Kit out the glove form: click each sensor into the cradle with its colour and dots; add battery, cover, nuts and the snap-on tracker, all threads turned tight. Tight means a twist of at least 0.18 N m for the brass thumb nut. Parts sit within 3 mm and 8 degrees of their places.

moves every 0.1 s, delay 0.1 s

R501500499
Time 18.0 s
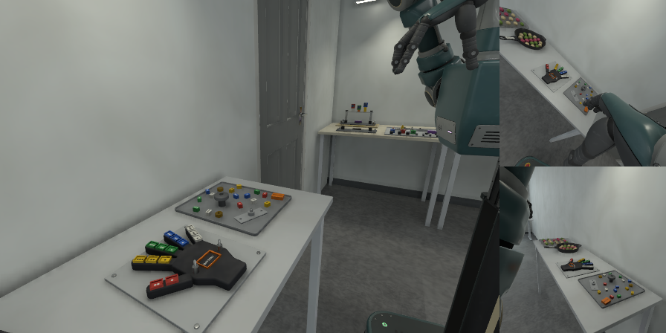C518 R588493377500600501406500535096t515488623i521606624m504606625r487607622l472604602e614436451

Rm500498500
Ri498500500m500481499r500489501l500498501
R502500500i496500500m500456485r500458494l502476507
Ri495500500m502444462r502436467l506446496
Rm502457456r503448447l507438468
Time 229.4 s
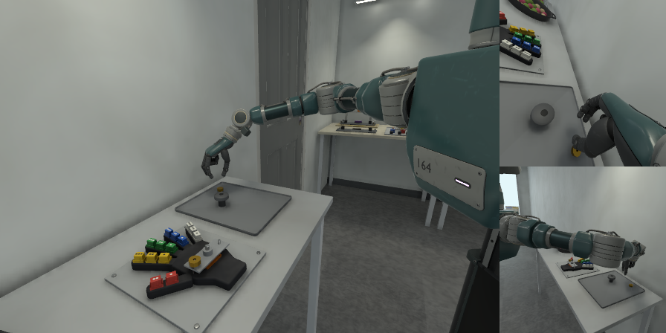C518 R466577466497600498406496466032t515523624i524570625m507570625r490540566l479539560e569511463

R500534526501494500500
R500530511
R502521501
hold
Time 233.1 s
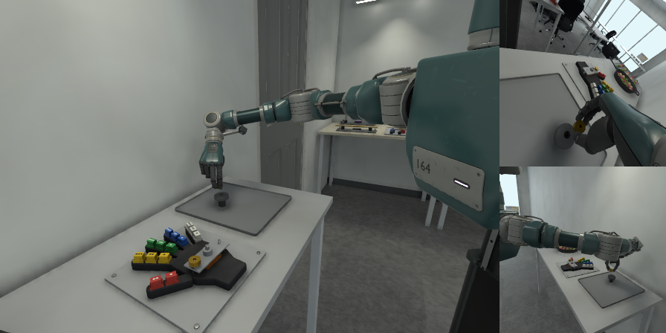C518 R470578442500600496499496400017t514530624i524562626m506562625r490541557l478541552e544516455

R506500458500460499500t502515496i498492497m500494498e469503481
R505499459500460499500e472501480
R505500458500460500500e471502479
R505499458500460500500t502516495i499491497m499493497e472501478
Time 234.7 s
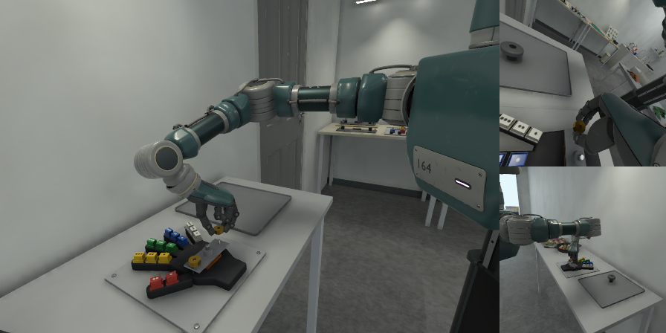C518 R478580375504600503588495547017t515529624i524562625m507562625r490543556l478542551e505508417

hold
hold
R501499499
hold
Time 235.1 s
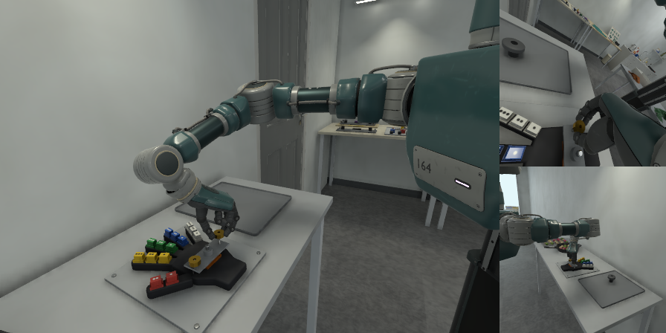C518 R478581374504600503587495548017t515529624i524562625m507562625r490543556l478542551e505509416

hold
hold
R501500500
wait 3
R500501498
R500503498
R501505498e497491495
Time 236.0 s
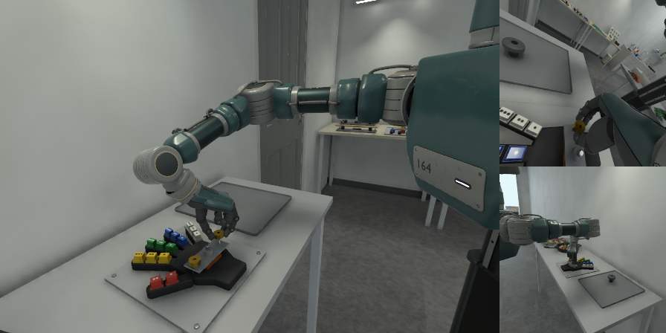C518 R478581374504600503588495548017t515529624i524562625m507562625r490543556l478542551e505509416

R501506499e497492496
R501505499t502516495i498491497e499498498
R501505499500502500500t502515496
R501501500500514500500
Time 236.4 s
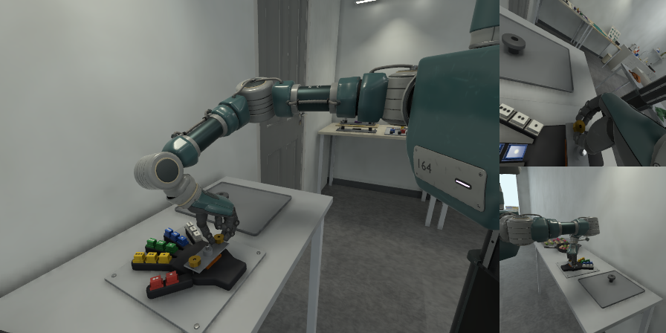C518 R478584374504600503588495548017t515530624i524562625m507562625r490543556l478542551e504507415

R501500499500528500500t502517495i498490497m499493497
R501501499500542500500t502515496i498491498m499494498e509508517
R501501500500551500500
R501500499500555500500t502517495i498490497m500493497e518505530
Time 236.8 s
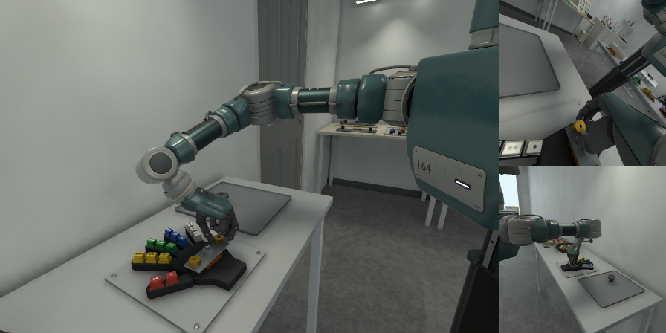C518 R478584374504600501600496503017t515529624i524562626m506562625r490543556l478542551e506510419

R501501499500556500500t502519494i498489496m500492497
R501501499500556501500t502522493i498488496m500491496e529502538
R501501499500556501500
R501501499500556500500e539497539
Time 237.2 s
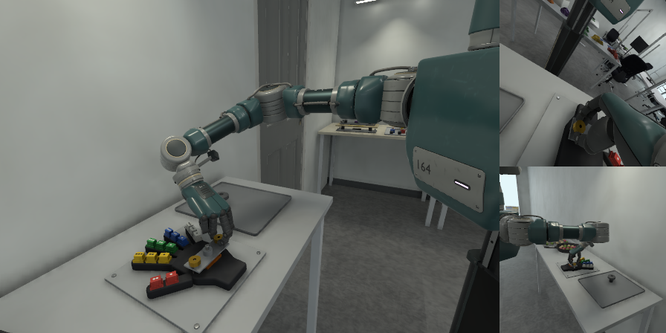C518 R478584374504600499577496436017t514530624i523562626m506561625r490543556l478542551e516511433

R501501499499556500500m499492497
R501501499499553501500e537492530
R501501499500550501500
R501501498500541501500e522484514
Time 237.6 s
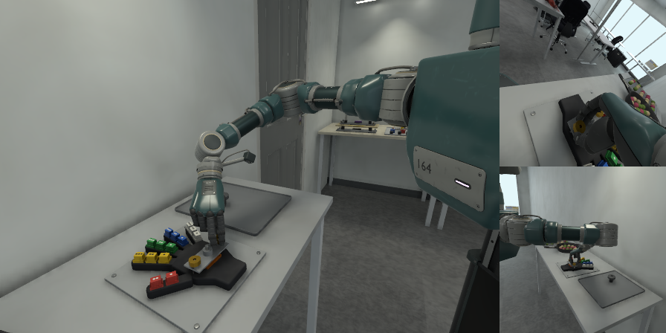C518 R478584374502600497506497400017t514530624i523562626m506561625r490543556l478542551e532509448

R501501498500531501500
R501501498500525501500e507484503
R501501498500523501500
R501501498500523500500e504493502
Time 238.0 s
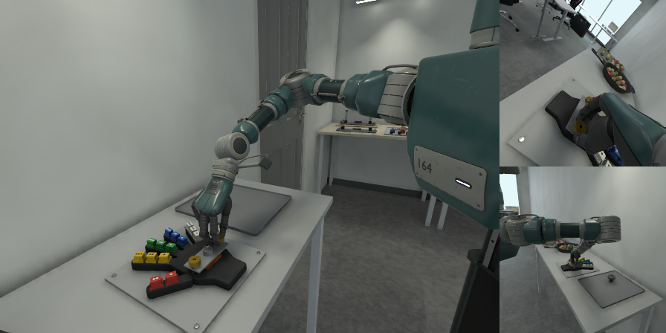C518 R478585374499600497452497412017t514529624i523561625m506561625r490543556l478542551e538502452

R501501498500523500500
R501501498500523500500
R501501498501523501500
R501501498501524501500
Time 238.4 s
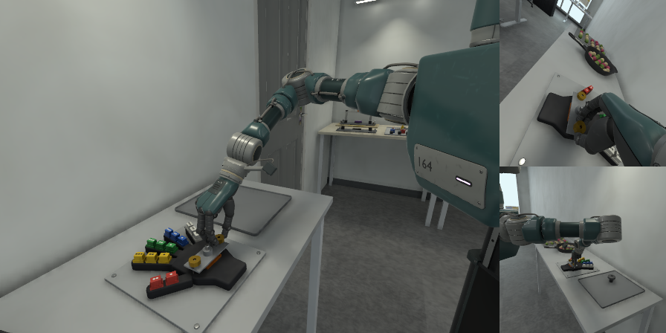C518 R478585374499600497425497434017t513529624i523561625m506561625r490543556l478542551e540501453

R501501499501527500500
R501501499501535500500t505522493
R501501499501543501500e481516488
R501501499501549501500
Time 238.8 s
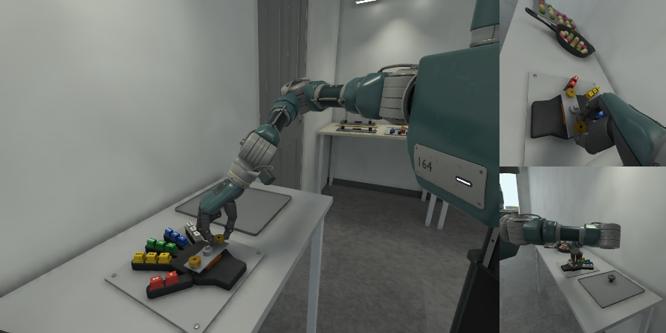C518 R478585374498600498404497474017t513530624i523561625m506561625r490543556l478542551e539508453

R501501499501554500500e459513470
R501501499501556500500
R501501499502556500500
R501501499502549500500e468517465
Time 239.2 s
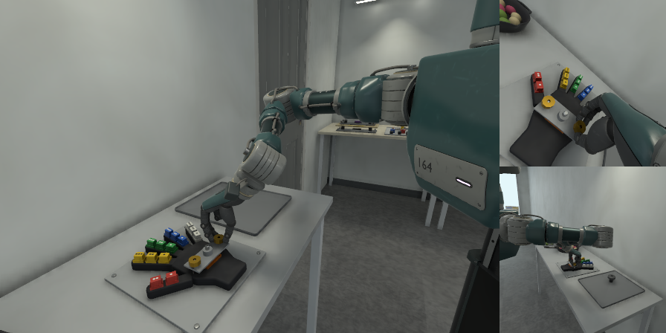C518 R478584374497600500414497550017t513529624i523561626m506561625r490543556l478542551e524514441

R501501499501539500500t504519494i499491496m500494497e476508470
R501500499501524500500t502508498i500496499m500497499
R501499499t500499500i500501500m500501500
hold
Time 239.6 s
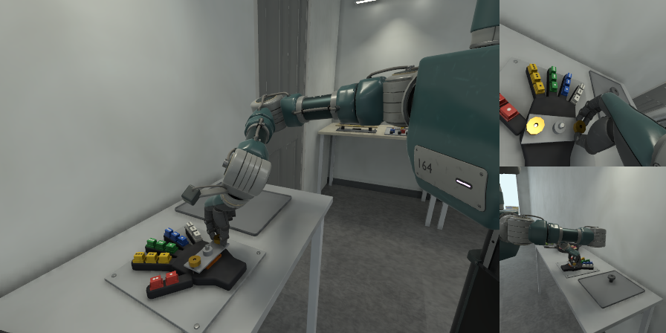C518 R478584374498600503447497585018t513529624i524562625m506562625r490543556l478542551e514518430

Rt500498500i499502500m500501500
R501499499t500498500i499502500m500502500
Rt501496500i500505500m500505500
Rt501495500i500507500m500507500r500499502l500499501
Rt502497500r500498506l501498505
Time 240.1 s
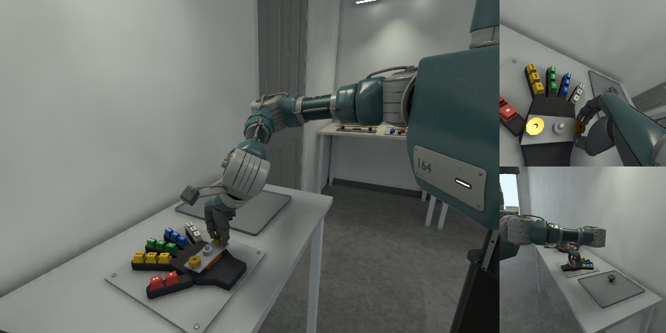C518 R478584374498600503447496584026t513525624i523566626m506566625r490543556l478542551e513518429

Rr500498505l501497505
R501497499499492499500i501501500r500498507l501498506
R500494499498478498500l500500503e512487517
R500492500497463497500t500501500r500500504l500500503e523482529
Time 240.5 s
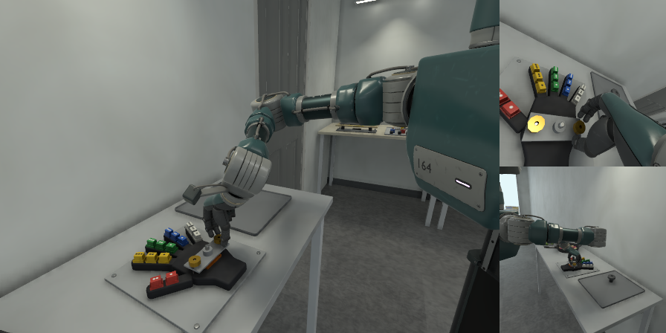C518 R478584374499600502439498579033t515523624i523571626m506570625r490540563l479539557e514518430

R501493500497450496500r500500502e535482538
R501495499498443497500e542484540
R501497499499441499500m501500500r500500501l501500501e543487535
R501498498500444500500
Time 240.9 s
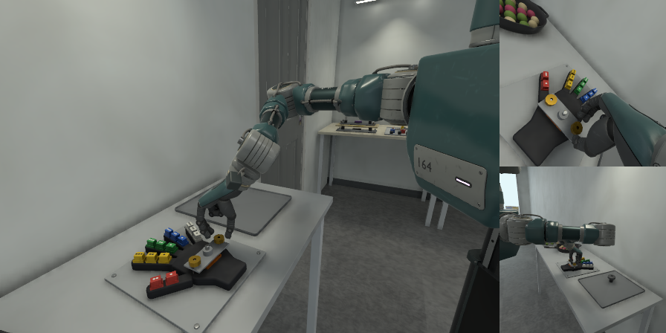C518 R478581374504600499404504528032t515523624i524571626m506570625r490540565l478539559e527510444

R500499498499451501500
R500499498499457500500
R501500498499461500500
R500500499499465500500
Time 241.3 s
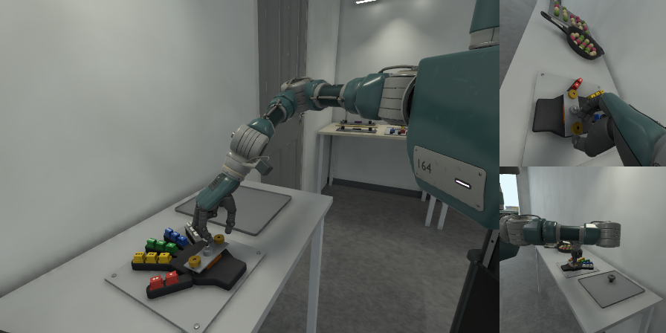C518 R478581374504600502411505456032t515523624i524571626m507570625r490540566l479539559e539507453

R500499499500468501500e497484497
R501499499500469501500
R501499499500468500500e492495495
R501500499500467500500
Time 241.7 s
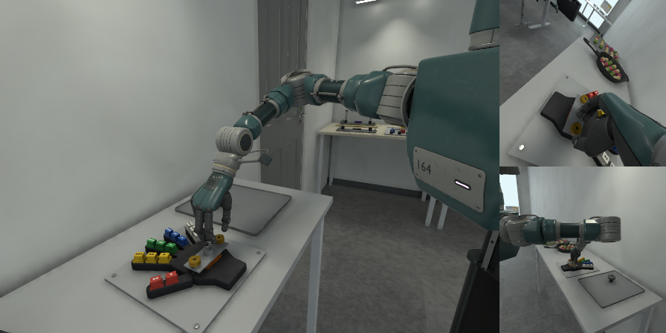C518 R478581374503600503447504415032t515523624i524571626m507570625r490540566l479539559e538502452

R501499498500467500500
R502500498500464500500
R502500498500455500500e478511485
R502500499500446500500
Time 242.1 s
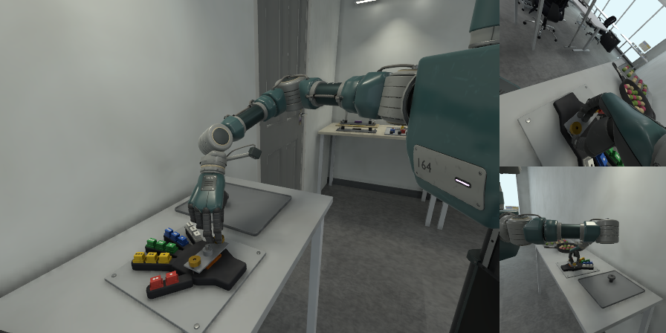C518 R478581374501600504497504400032t515523624i524571626m507570625r490540566l479539559e533505449

R502499498500442500500e465507471
R502499499500441500500
R502499499501440500500e465502463
R502500500501440499500
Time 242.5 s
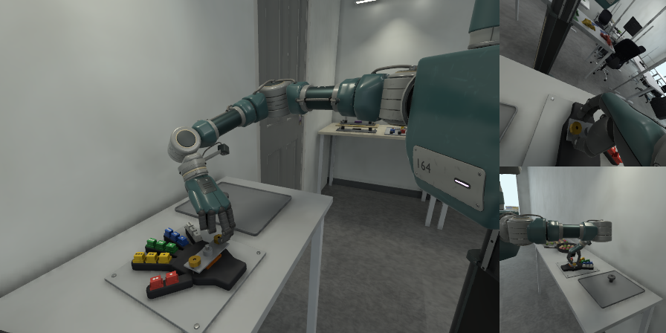C518 R478581374498600502573503432032t515523624i524571626m507570625r490540566l479539559e520508438

R501503500500440498500e471500461
R500506501500442496500t500504500i500496500m500497500
R500507500501451496500t500505500i500494500m500495500e480500467
R500507500502463496500t500505500i500494500m500495500
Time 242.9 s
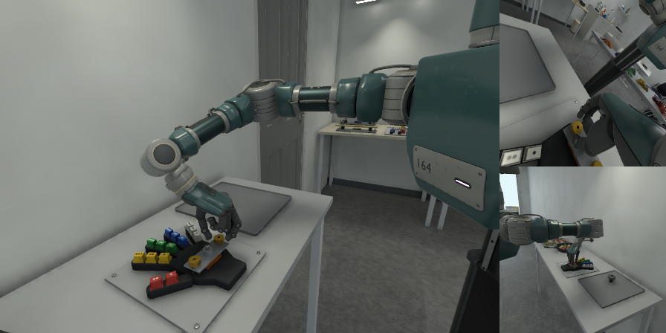C518 R478582374501600500600499502031t515524624i524570626m507570625r490540566l479539559e508509422

R500504500502479498500t500505500i500494500m500495500
R501501500t500504500i500494500m500495500
Rt500499500i500498500m500495500
R501500500t501506498i499497499m499498499
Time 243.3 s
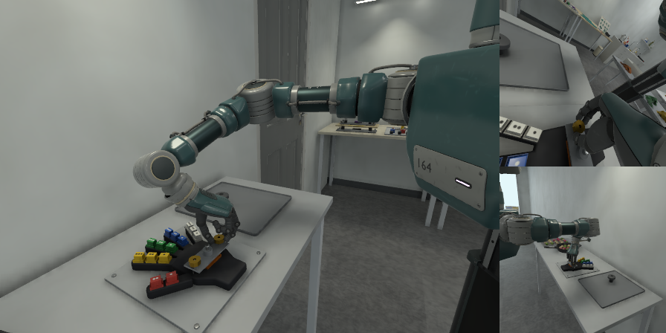C518 R478584374505600502593495536020t515528625i524564626m507564626r490540566l479539559e505509416

Rt502515495i498494497m499495497r500500497l500500498
Rt502523492i498490496m499492495
Rm500491496r500500497l501500497
R501500500i499490497r500500497
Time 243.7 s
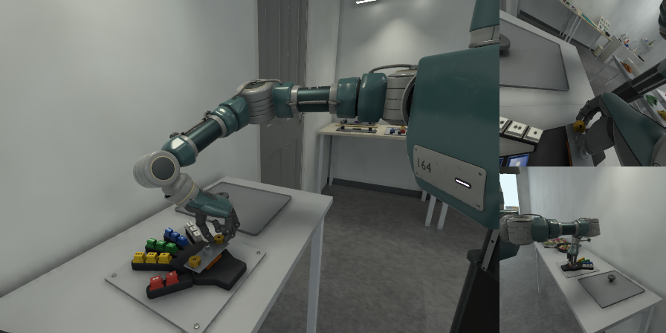C518 R478584374505600502593495536017t515530624i524562625m506563625r490540563l479539557e505509416

Rr500500497l501500498
Rr500500497l500500498
Rr500500497l500500498
hold
R501500499500508500500r500501497l500501498
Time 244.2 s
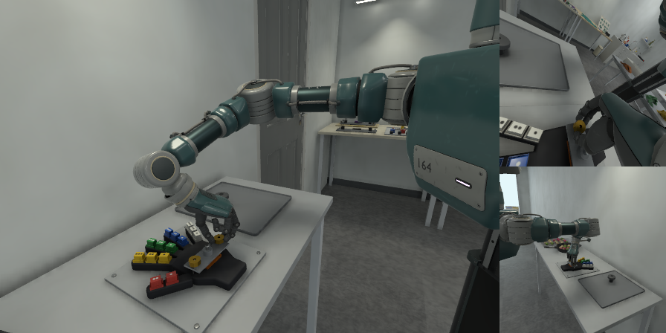C518 R478584374504600502593495536017t515530624i524562625m506563625r490540560l479539554e505509416

R501500499500522500500
R501500500500537500500e509504516
R501500499500548501500m499490496r500501498l500501498
R502500499501554501500
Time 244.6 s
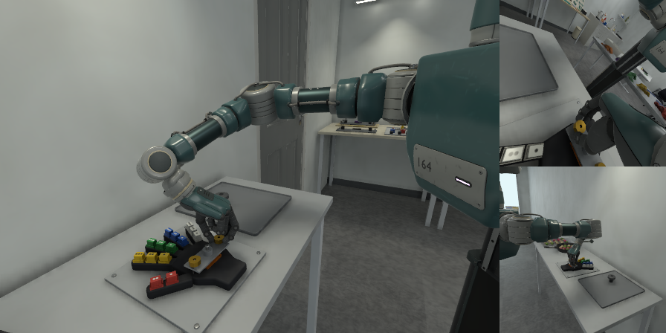C518 R478584374505600501600495506017t513531624i525562625m506563625r490541558l479540553e507510420

R502500499500556500500e525504536
R501500499499556500500t505520494r499502499l500501500
R501500498500556501500e535498539
R501500498500557501500
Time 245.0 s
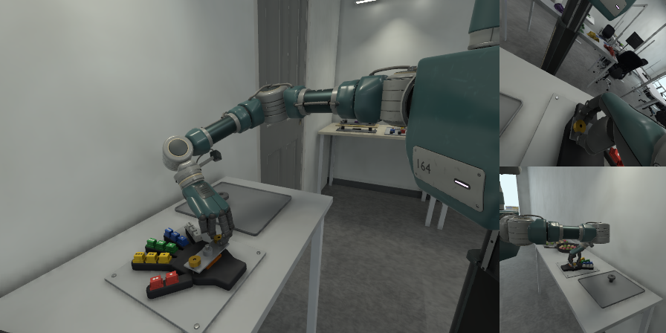C518 R478585374504600498565496424016t513531624i525562625m505562625r490542556l478542551e517511435

R501500498500556501500
R501500498499552501500e535492527
R500501498499545501500
R500501498500540500500
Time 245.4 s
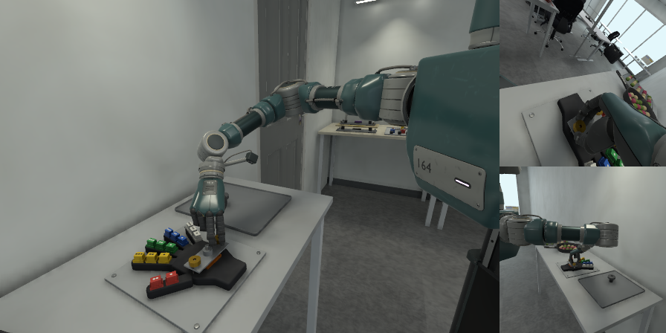C518 R478585374501600497500497400016t514531624i525562625m505562625r490543556l478542551e533509449

R500501498500534500500e511478506
R500501498499528501500
R501500498500524501500e505489502
R501501498500523500500t505521493i497490497m500493497e506502504
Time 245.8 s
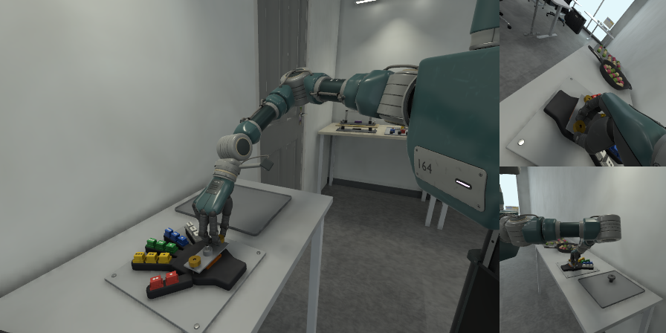C518 R478585374499600497447497415016t514530624i525561625m505561624r490543556l478542551e538501452

R501501498500524500500e508515505
R501501498501526500500
R500501498501529500500
R500501499501532500500
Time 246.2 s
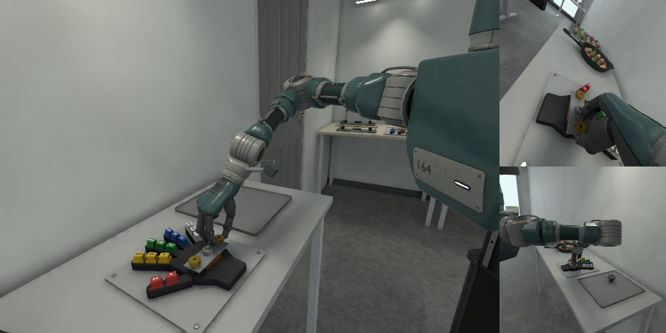C518 R478585374498600498420497440016t514530624i524561625m505562625r490543556l478542551e541505454

R500501499501536500500
R500501499501544501500
R500501499501551501500e467515478
R500501499501555500500
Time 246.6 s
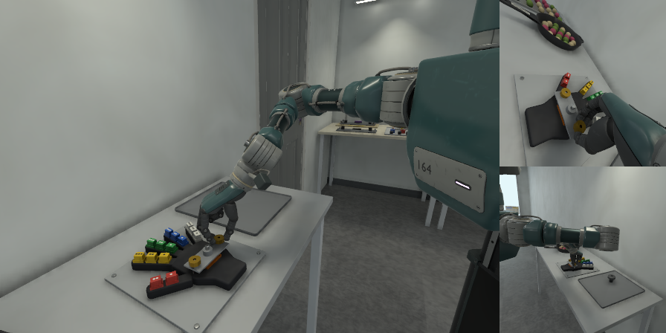C518 R478585374497600499400497494016t514530624i524562625m505562625r490543556l478542551e537511451

R499501499501556500500e456517461
R500500499501557500500
R500500500502555500500e465514461
R500501500502546499500e471501465
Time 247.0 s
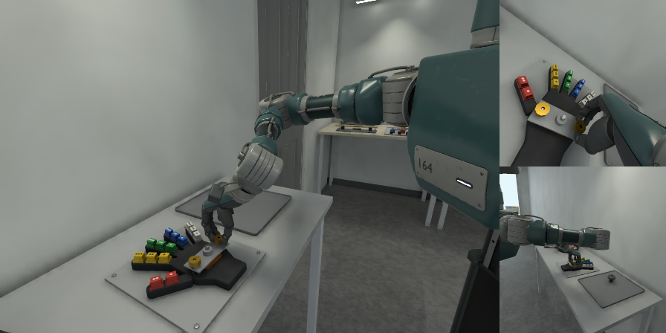C518 R478585374497600501427497569016t514530624i524562625m505562625r490543556l478542551e520518437

R500500500502534499500t503514496i499493498m501495498e478489473
R501500500501518500500t501503500i500498500m500499500e488488485
R501500500501506500500t500499500i500501500m500501500
Rt501499500i500502500m499501500
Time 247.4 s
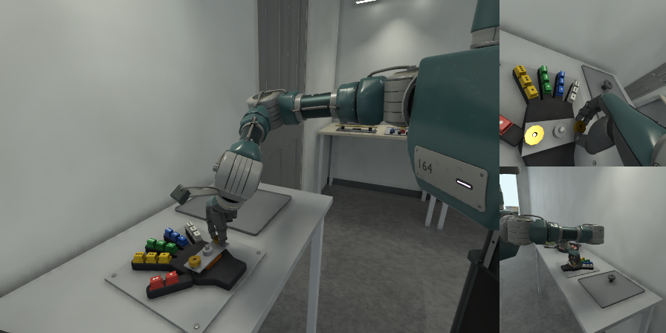C518 R478584374498600503460496592018t513529624i524562626m505562625r490543556l478542551e511516426

Rt501499500i499503500m500502500
Rt501499500i500503500m500503500
Rt501495500i500507500m500506500r500499502l500499501
Rt501494500m501505500r501497503l501498505
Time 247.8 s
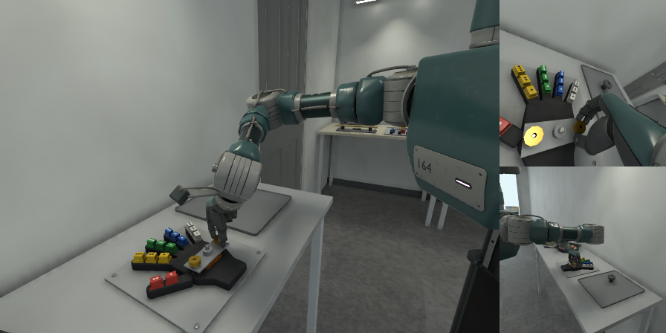C518 R478585374498600504461496592023t514527624i524565626m505565625r490543556l478542551e511516426

Rt501496500m501504501r500499505l500499503
Rt501499500r500499503l501498506
Rr499501505
Rt500501500m500501500r500499505
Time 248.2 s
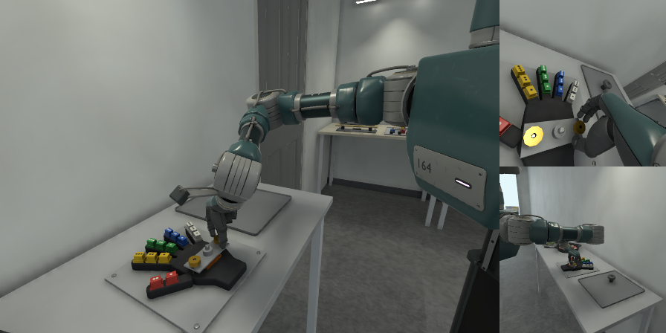C518 R478585374498600504461496592033t515522624i524571626m506570626r490541561l478540556e511516426

Rr500499505l500500502
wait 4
R501499499
hold
hold
R501495499497487498500e507491511
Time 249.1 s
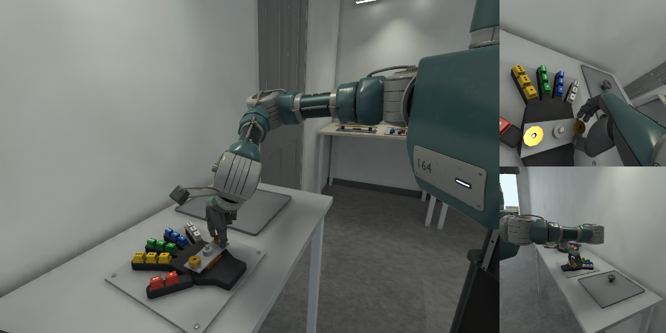C518 R478585374498600504461496592033t515523624i524571626m506571626r490540566l478539559e511516426

R500492499495472497500e516484524
R501491500494459496500e526483534
R500492500495450496500e533482538
R500495499497446497500
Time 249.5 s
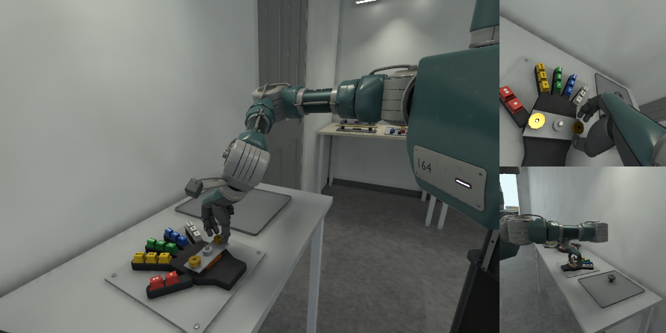C518 R478583374502600499437502578033t515523624i524571626m506571626r490540566l478539559e517510434

R500498498499445499500
R501500497500446500500e535493527
R501499498500447501500
R500499498499453501500e523489515
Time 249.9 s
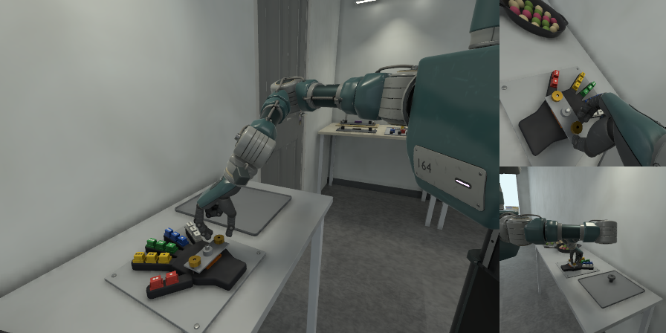C518 R478581374508600500400508500033t515523624i524571626m506571626r490540566l478539559e531506448

R500500498499459500500
R500500498500462500500
R501500499500464500500e501490499
R501499499499466500500
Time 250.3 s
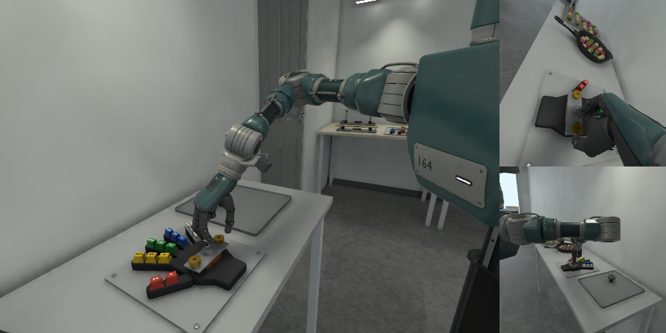C518 R478581374507600504417508445033t515523624i524571626m506571626r490540566l478539559e537501451

R500499499500467501500e498506499
R501499499500465501500
R503500499500462500500
R502499498500460500500
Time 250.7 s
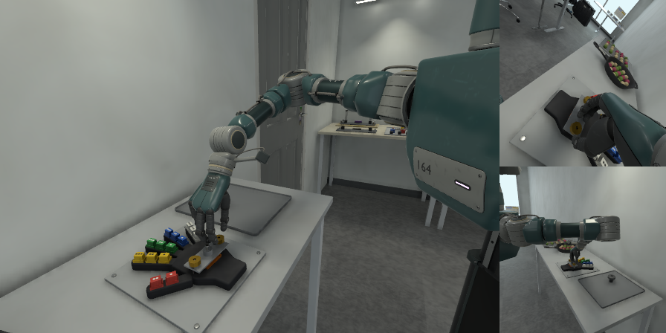C518 R478581374504600507453508412033t515523624i524571626m506571626r490540566l478539559e536502450

R502500498500454500500
R502499498500448500500
R502499499500445500500e468506474
R502499499500445500500
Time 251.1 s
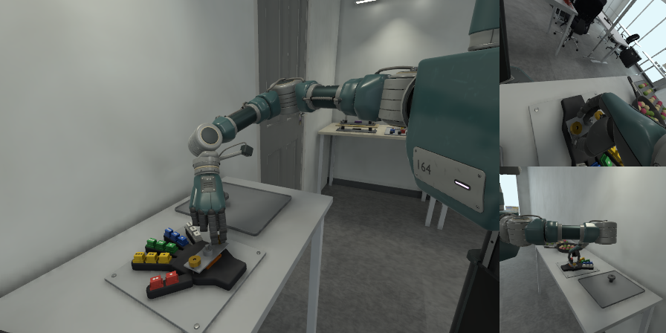C518 R478581374499600507525507404033t515523624i524571626m506571626r490540566l478539559e527508445

R502500499501445500500
R502501500501445500500e471500468
R501503501500445497500
R500505501499446494500t500503500i500497500m500497500
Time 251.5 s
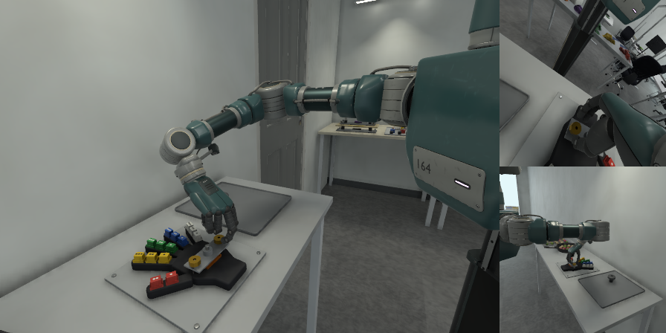C518 R478581374495600503588506452033t515523624i524571626m506571626r490540566l478539559e515509432

R500508500500453493500t500505500i500494500m500494500e479505467
R500508500501463494500t500505500e483501471
R500504500501478497500t500505500i500494500m500494500
R501501499501492499500t500505500i500494500m500494500
